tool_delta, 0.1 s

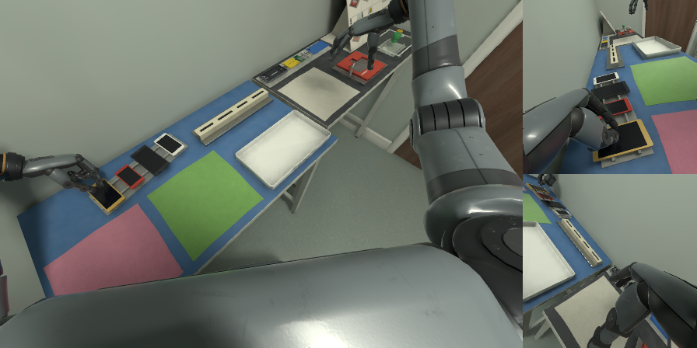R 282 347 615, -2 100 1, -90 -2 44, 96, tips 17 -13 122, 29 106 123, 6 107 125, -18 107 121. L -467 487 248, 33 92 -22, -47 -5 -88, 0, tips 17 -37 124, 24 -55 125, 6 -44 75, -13 -40 66. Base. Camera 542, 0 86 50, 100 0 0

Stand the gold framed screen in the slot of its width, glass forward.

R500500500t500500500r500500500 L500500501500500500502t500507500i501493500m500500500r500500500 B500500500
